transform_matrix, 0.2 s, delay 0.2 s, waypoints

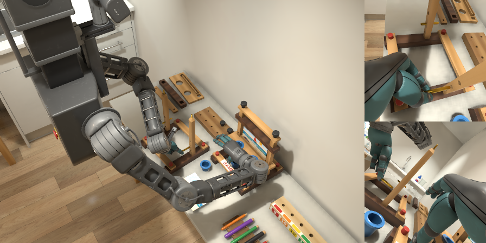R 512 -200 124, 5 67 -74, -12 74 66, 96, tips 15 -12 123, 21 106 124, 4 106 125, -13 107 122. L 362 -80 94, 58 -30 -75, 7 -91 41, 0, tips 15 -37 124, 16 -55 126, 7 -45 64, -10 -42 57. Base. Camera -114 -946 1366, 34 59 -73, 85 -53 -3
right matrix: -0.991 -0.121 0.049 0.512 -0.057 0.737 0.673 -0.200 -0.117 0.664 -0.738 0.124; gripper: 0.096; thumb: 0.015 -0.012 0.123; index: 0.021 0.106 0.124; middle: 0.004 0.106 0.125; ring: -0.013 0.107 0.122
left matrix: 0.808 0.068 0.585 0.362 0.294 -0.907 -0.301 -0.080 0.510 0.415 -0.753 0.094; gripper: 0.000; thumb: 0.015 -0.037 0.124; index: 0.016 -0.055 0.126; middle: 0.007 -0.045 0.064; ring: -0.010 -0.042 0.057
base: 0.000 0.000 0.000

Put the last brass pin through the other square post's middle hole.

right matrix: -0.992 -0.112 0.049 0.512 -0.051 0.743 0.668 -0.200 -0.112 0.660 -0.743 0.124
left matrix: 0.794 0.057 0.605 0.366 0.294 -0.907 -0.302 -0.081 0.531 0.418 -0.737 0.092; thumb: 0.016 -0.045 0.121; index: 0.017 -0.046 0.123
